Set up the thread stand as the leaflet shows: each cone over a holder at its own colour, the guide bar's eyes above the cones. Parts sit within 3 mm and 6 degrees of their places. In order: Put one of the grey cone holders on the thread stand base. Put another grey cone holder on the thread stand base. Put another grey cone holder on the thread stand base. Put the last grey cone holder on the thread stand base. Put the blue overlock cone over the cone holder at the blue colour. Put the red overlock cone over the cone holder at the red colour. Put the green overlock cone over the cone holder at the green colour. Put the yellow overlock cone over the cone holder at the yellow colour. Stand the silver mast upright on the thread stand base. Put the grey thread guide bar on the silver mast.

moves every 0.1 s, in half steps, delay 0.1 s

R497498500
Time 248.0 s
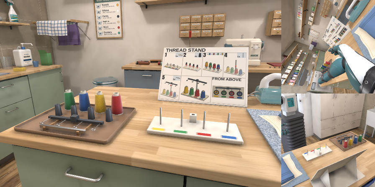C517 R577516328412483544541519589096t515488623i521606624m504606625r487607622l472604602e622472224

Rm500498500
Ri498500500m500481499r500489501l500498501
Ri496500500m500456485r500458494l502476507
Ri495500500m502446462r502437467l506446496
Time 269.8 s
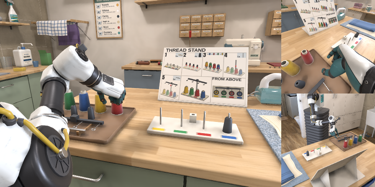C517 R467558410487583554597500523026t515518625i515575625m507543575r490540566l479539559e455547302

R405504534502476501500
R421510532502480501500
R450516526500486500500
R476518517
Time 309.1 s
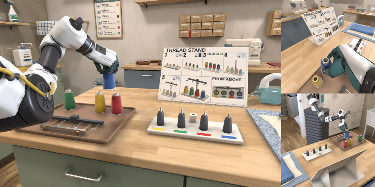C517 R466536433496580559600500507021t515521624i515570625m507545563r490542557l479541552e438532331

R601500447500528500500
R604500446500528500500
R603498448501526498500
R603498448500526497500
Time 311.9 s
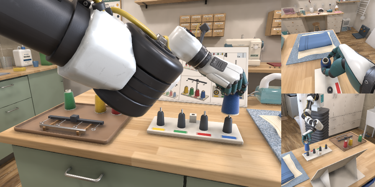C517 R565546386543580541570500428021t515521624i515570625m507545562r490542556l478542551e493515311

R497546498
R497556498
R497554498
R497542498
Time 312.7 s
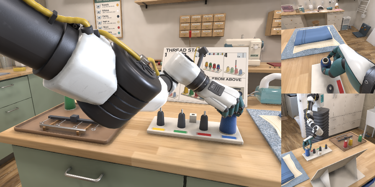C517 R565562386543580541570500428021t515521624i515570625m507545562r490542556l478542551e486521314

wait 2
Rt501508499i501493499
Rt499500500i500499500
Rt500498500i500502500
Rt500496500i500504500
Rt500490500i500511500m500499503r500499502l500499501
Ri500511500m500499506r500497503l501497503
Rr500499506l501498505
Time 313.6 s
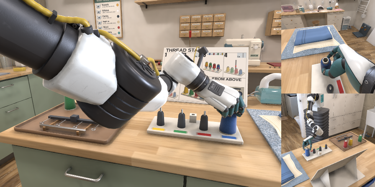C517 R565562386543580541570500429029t515516625i515576626m507544563r490542557l478541551e486521314

Rt500498500i500502500m500500506r500500504
Rm500500506r500500503l500500502
Rr500500502l500500503
R493488493r500500502
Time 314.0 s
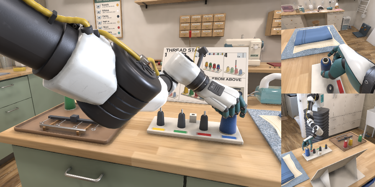C517 R565562386543580541570500429038t515510625i515583626m507543571r490540562l479539556e486521314

R484472484m500500501r500500502l500500503
R467454481500496500500r500500502
R445440484500490500500r500500502
R422448499500482500500
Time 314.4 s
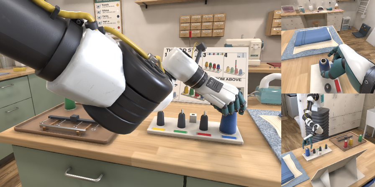C517 R562558384543580542571499429038t515510625i515583626m507543574r490540565l478539559e491520308

R406466522499474502500
R398484541499468502500
R396496554499464502500
R397500560499464502500
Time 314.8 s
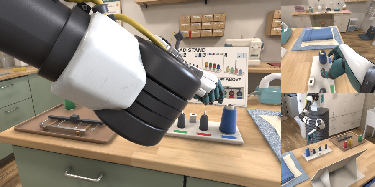C517 R544550388535580548581499442038t515510625i515583626m507543574r490540566l478539560e495520300

R400500559500464500500
R399500556500464500500
R399502556500462500500
R401502557502462501500
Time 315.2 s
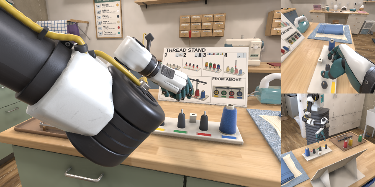C517 R524551400522581555593499464038t515510625i515583626m507543574r490540566l478539560e485529304

R400500559502464501500
R401500557500464500500
R401500557500464500500
R402502556500464500500
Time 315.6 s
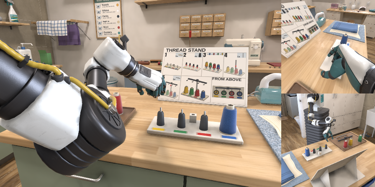C517 R503552412507581558599500489038t515510625i515583626m507543574r490540566l478539560e472536309

R401500557499464502500
R406500554499466502500
R418498547502470501500
R436500536502476501500
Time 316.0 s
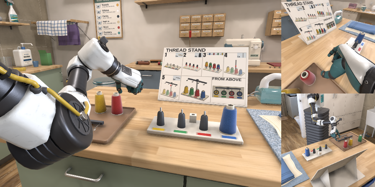C517 R482553424492582557599500514038t515510625i515583626m507543574r490540566l478539560e459539316

R454498524500484500500
R472498512500490500500
R488496504
hold
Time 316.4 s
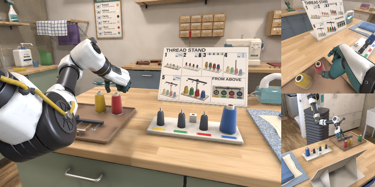C517 R472553430484581556596500527038t515510625i515583626m507543574r490540566l478539560e452539319

hold
R495510507
R493524517
R490536525
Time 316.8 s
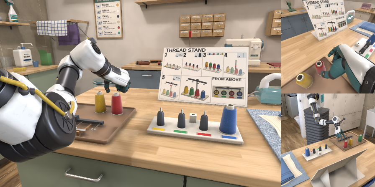C517 R472554431484581556596500527038t515510625i515583626m507543574r490540566l478539560e452539319

R490538528
R490536525
R493526517
R495512507
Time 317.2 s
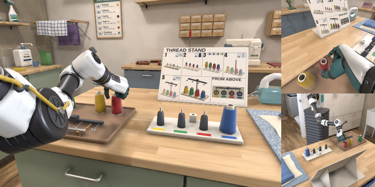C517 R470562437484581556596501527038t515510625i515583626m507543574r490540566l478539560e447537323

R497502500
hold
hold
Rt500504500i500496500
hold
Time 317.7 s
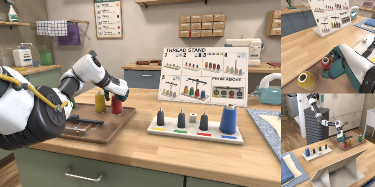C517 R470565438484581556596500527038t515510625i515583626m507543574r490540566l478539560e446537324

Rt500504500i500496500
Rt500504500i500495500
Rt500504500i500495500
Rt500504500i500494500
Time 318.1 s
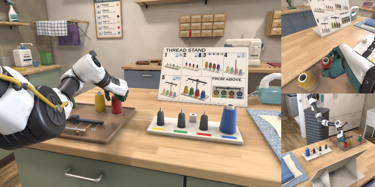C517 R470565438484581556596500527031t515515625i515578626m507543574r490540566l478539560e446537324

Rt500504500i500494500
Rt500504500i500493500
Rt500505500i500493500
Rt500502499i500495499
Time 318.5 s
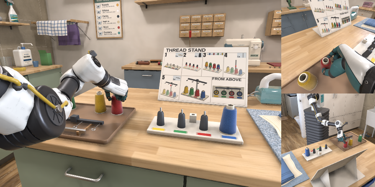C517 R470565438484581556596500527023t515519625i515571626m507543574r490540566l478539560e446537324

Rt501508498i501491497m500500499r500500498l501500499
Rt501514497i502486496m500500497r500500497l501500497
R498492499t501516497i502486496
R500476497m500500497r500500497l501500497
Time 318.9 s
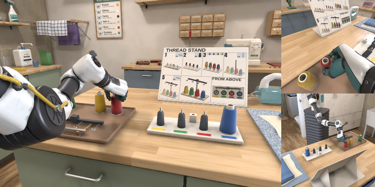C517 R470565438484581556596500527022t515519624i515569625m507543572r490540564l479539558e446537324

R503454495500502500500m500500497r500500497
R514434488500506500500m500500497r500500497l500500498
R528424478500510500500m500500497r500500497l500500498
R554432462501518498500
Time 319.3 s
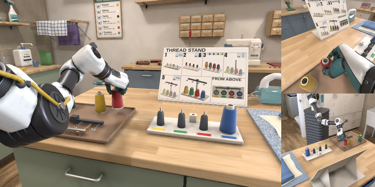C517 R472556437485581556597501524022t515519624i515569625m507544568r490540560l479539555e447536325

R576448451500524500500m500500497r500501497l500501498
R589466443500528500500
R590476441500528500500m500500497l500501498
R590480441500528500500m500501498r499501499l500501499
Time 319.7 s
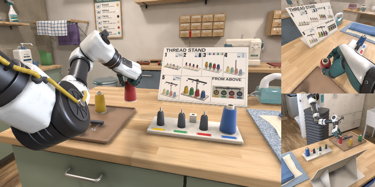C517 R488547427495581558600500508022t515519624i515569625m507544565r491541557l479540552e458535321

R589478443500530500500
R590478441498530499500
R589480440498530499500t502515497m500501499r500501499l500501499
R590480441500530500500
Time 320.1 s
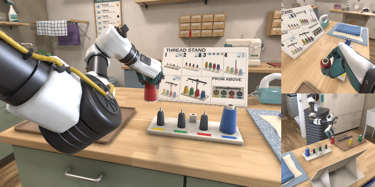C517 R507543416507581558599500487022t515520624i515569625m507545563r490542557l478541552e472532315

R590480441500528500500
R592478442500528500500
R590480441498530499500
R589478443498530499500
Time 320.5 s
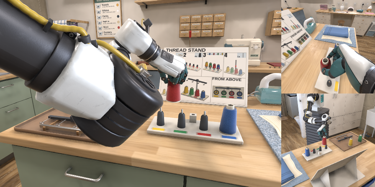C517 R527540404519581556594501467022t515520624i515569625m507545562r490542556l478542551e487524308

R586482443500528500500
R576492451500524500500
R560506459500520500500
R536518477500514500500
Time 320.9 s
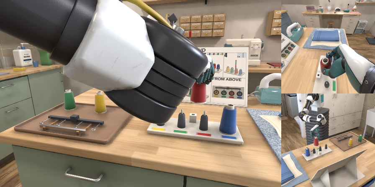C517 R544538393529581551587501450022t515520624i515569625m507545562r490542556l478542551e498514302

R511522491
R500516497
R497504498498500499500
hold
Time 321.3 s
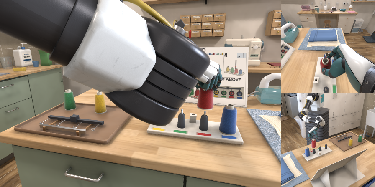C517 R548543391531581550584501446022t515520624i515569625m507545562r490542556l478542551e498514302

hold
R498502499
R498508496501500498500
R498514496
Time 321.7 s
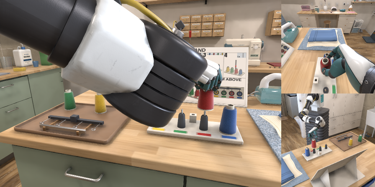C517 R548544391531581549584500446022t515520624i515569625m507545562r490542556l478542551e498515302

R498520496
R497534498
R497548498
R498556499
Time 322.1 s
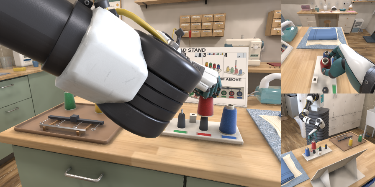C517 R548550391532581549584500446022t515520624i515569625m507545562r490542556l478542551e496517301

R498556499
R497544498
R497530498
R497512498
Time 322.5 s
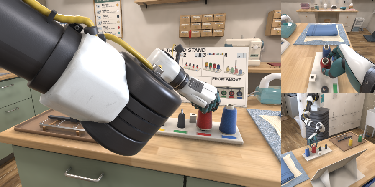C517 R548561391531581549584500446022t515520624i515569625m507545562r490542556l478542551e491523302

R497502498
hold
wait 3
R497496500
hold
